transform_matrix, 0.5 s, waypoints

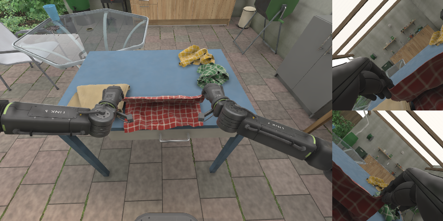R 575 -162 917, 61 6 -79, 78 9 62, 0, tips 12 41 104, 19 44 106, 3 42 107, -11 39 102, -23 40 92. L 563 186 916, 62 2 -79, -79 -3 -62, 0, tips 10 -58 96, 17 -36 103, 4 -30 100, -11 -38 102, -23 -40 92. Base. Head 0 50. Camera 131 0 1344, 64 0 -77, 0 -100 0
right matrix: -0.105 0.783 0.613 0.575 0.994 0.085 0.062 -0.162 -0.004 0.616 -0.787 0.917; gripper: 0.000; thumb: 0.012 0.041 0.104; index: 0.019 0.044 0.106; middle: 0.003 0.042 0.107; ring: -0.011 0.039 0.102; little: -0.023 0.040 0.092
left matrix: 0.036 -0.786 0.617 0.563 -0.999 -0.032 0.018 0.186 0.005 -0.617 -0.787 0.916; gripper: 0.000; thumb: 0.010 -0.058 0.096; index: 0.017 -0.036 0.103; middle: 0.004 -0.030 0.100; ring: -0.011 -0.038 0.102; little: -0.023 -0.040 0.092
base: 0.000 0.000 0.000
head: 0.001 0.871

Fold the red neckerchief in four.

right matrix: -0.106 0.770 0.629 0.538 0.994 0.082 0.067 -0.163 0.000 0.632 -0.775 0.888; thumb: 0.020 0.081 0.075; index: 0.015 0.017 0.091; middle: 0.005 0.026 0.098
left matrix: 0.037 -0.771 0.636 0.526 -0.999 -0.027 0.025 0.185 -0.002 -0.636 -0.772 0.887; thumb: 0.018 -0.076 0.080; index: 0.015 -0.018 0.091; middle: 0.005 -0.027 0.098
head: 0.001 0.869
